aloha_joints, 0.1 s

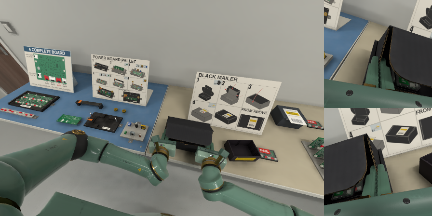R joints 30 32 -82 105 -20 -89 127, 461 -128 97, 97 -4 -24, -5 -100 -5, 2. L joints 48 23 -103 101 -2 -105 144, 462 75 97, 97 2 -25, 3 -100 6, 2. Torso joints 444. Base. Camera 113 18 632, 68 16 -72, 23 -97 0
[0.833, 0.409, -1.800, 1.756, -0.034, -1.838, 2.522, 0.02, 0.528, 0.563, -1.424, 1.832, -0.351, -1.552, 2.215, 0.02, 0.444, 0.000, 0.000, 0.000]

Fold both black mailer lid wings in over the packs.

[0.816, 0.402, -1.801, 1.733, -0.055, -1.845, 2.543, 0.00, 0.517, 0.555, -1.429, 1.806, -0.389, -1.551, 2.247, 0.00, 0.444, 0.000, 0.000, 0.000]
